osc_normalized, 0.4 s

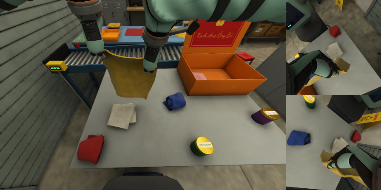R 529 -35 267, 74 -11 -67, -59 38 -71, 0, tips 13 36 105, 19 45 106, 3 42 105. L 531 144 319, 69 16 -70, 68 19 71, 0, tips 10 -33 105, 18 -37 104, 3 -41 107. Base. Head 0 36. Camera 212 1 475, 64 0 -77, 0 -100 0

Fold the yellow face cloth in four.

[-0.068, -0.043, 0.051, -0.191, 0.085, 0.250, 1.00, 0.000, 0.000, 0.000, 0.000, 0.000, 0.000, 0.000, 0.000, 0.000, -0.092, 0.034, -0.137, 0.012, 0.030, -0.123, 1.00, 0.000, 0.000, 0.000, 0.000, 0.000, 0.000, 0.000, 0.000, 0.000, 0.000, 0.000, 0.000, 0.000, 0.000]
